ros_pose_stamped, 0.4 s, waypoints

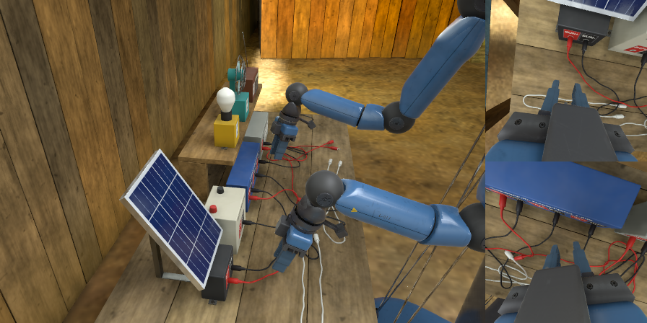R 572 -299 107, 25 13 -96, 47 -88 0, 28. L 511 224 124, 35 0 -94, 1 -100 0, 28. Base. Camera 484 860 769, 15 -84 -51, -98 -17 -1
right_pose: {position: {x: 0.5716, y: -0.2995, z: 0.1073}, orientation: {x: -0.960, y: -0.240, z: -0.140, w: 0.033}}
right_gripper: {position: 0.0282}
left_pose: {position: {x: 0.5114, y: 0.2235, z: 0.1245}, orientation: {x: 0.984, y: 0.004, z: 0.178, w: 0.000}}
left_gripper: {position: 0.0282}
base: {forward: 0.0000, left: 0.0000, turn_left: 0.000}

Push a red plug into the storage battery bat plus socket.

right_pose: {position: {x: 0.5469, y: -0.2656, z: 0.1081}, orientation: {x: -0.885, y: -0.442, z: -0.133, w: 0.067}}
base: {forward: 0.0002, left: 0.0000, turn_left: 0.000}
